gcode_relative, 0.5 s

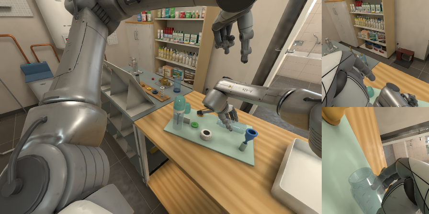R 723 101 41, 11 -56 -82, 98 19 0, 49, tips 13 19 134, 25 85 135, 7 85 135, -11 82 132. L 566 153 415, 32 -28 -91, -65 -76 1, 50, tips 11 -5 134, 16 -96 135, 7 -47 80, -11 -43 71. Base. Camera 122 60 500, 61 53 -58, 66 -75 0

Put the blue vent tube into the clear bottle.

T1 G91 G1 X-0.1 Y-0.6 Z11.7 A1.7 B0.3 C-0.5 S34.2
T1 M100 (thumb) 0.5 3.7 -0.8
T1 M100 (index) -0.2 -5.9 -1.5
T1 M100 (middle) 0.0 -3.4 0.0
T1 M100 (ring) 0.0 -1.1 -1.0
T2 G91 G1 X0.0 Y0.0 Z0.0 A0.0 B0.0 C0.0 S50.1
